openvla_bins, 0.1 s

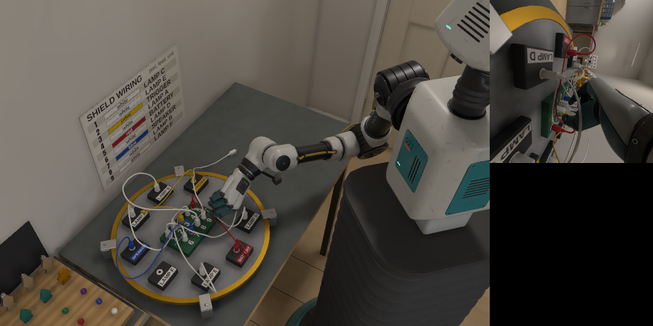R -95 129 1316, -80 40 44, -3 71 -70, 12, tips 15 27 125, 15 65 126, 6 43 75, -10 40 66, -22 39 59. Base. Camera 1142, 0 -69 -72

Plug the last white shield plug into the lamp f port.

130 119 119 128 128 128 27 128 128 128 128 128 128 128 128 128 128 128 128 128 128 128 128 128 128
